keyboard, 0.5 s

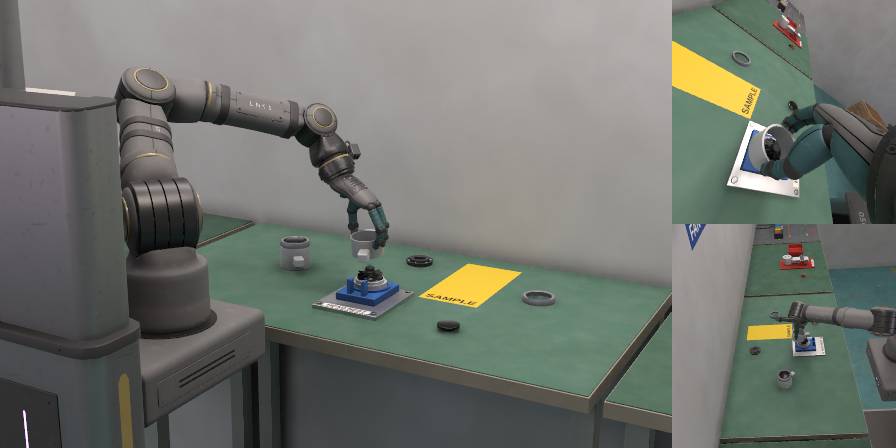R 52 495 1686, 7 99 10, 63 3 -77, 50, tips 13 8 105, 20 71 105, 6 71 105. Base. Camera 598, 0 27 96, 100 0 0

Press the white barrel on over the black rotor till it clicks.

> d4 f18 s20 k3 e14 j4 x15
